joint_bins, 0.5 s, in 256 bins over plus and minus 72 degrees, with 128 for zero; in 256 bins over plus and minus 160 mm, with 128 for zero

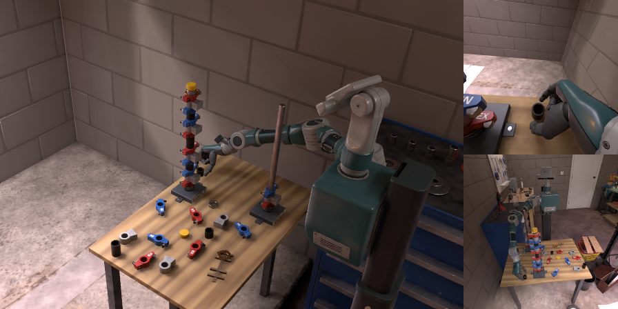R joints 66 43 -91 50 105 -20 21, 730 -290 29, 16 48 -86, 95 -30 1, 30, tips 15 16 124, 15 79 126, 6 44 74, -10 40 66, -21 39 60. Torso joints 650. Base. Camera -225 1068 1248, 43 -71 -57, -83 -55 6

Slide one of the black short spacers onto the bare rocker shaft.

127 127 130 126 129 127 125 45 128 138 128 127 119 128 128 128 128 128 128 128 128 128 128 128 128 128 128
